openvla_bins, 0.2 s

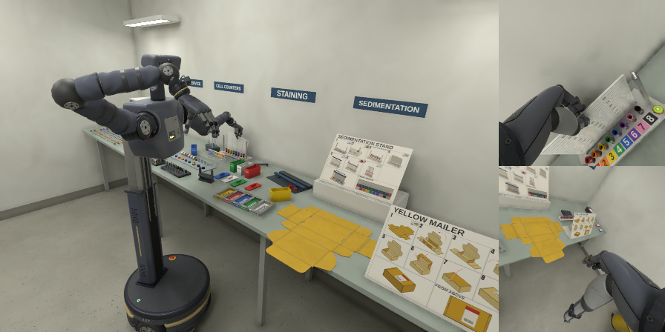R -173 -122 990, -2 93 36, 97 11 -23, 96, tips 15 -12 123, 21 106 124, 4 106 125, -13 107 122, -28 104 102. L -92 -237 2287, -4 88 47, -83 23 -50, 0, tips 16 -39 124, 22 -54 126, 4 -51 124, -12 -48 121, -27 -50 109. Base. Camera 777, 2 -93 -36

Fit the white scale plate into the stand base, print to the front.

128 128 128 128 128 128 255 128 128 128 128 128 128 128 128 128 128 128 128 128 128 128 129 130 127 126 129 125 0 128 128 128 128 128 128 128 128 128 128 128 128 128 128 128 128 128 128
